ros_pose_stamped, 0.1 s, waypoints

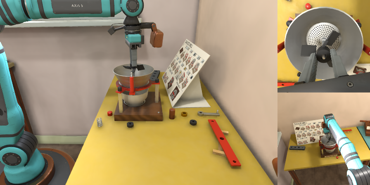R 444 -440 227, 0 0 -100, 69 72 0, 28. Base. Camera -187 -900 455, 74 51 -43, 56 -83 -2
pose: {position: {x: 0.4445, y: -0.4404, z: 0.2267}, orientation: {x: 0.371, y: 0.929, z: 0.002, w: 0.000}}
gripper: {position: 0.0284}
base: {forward: 0.0000, left: 0.0000, turn_left: 0.000}

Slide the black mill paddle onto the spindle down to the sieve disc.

pose: {position: {x: 0.4446, y: -0.4406, z: 0.1925}, orientation: {x: 0.371, y: 0.929, z: -0.002, w: -0.001}}
gripper: {position: 0.0004}
base: {forward: -0.0005, left: -0.0003, turn_left: 0.000}
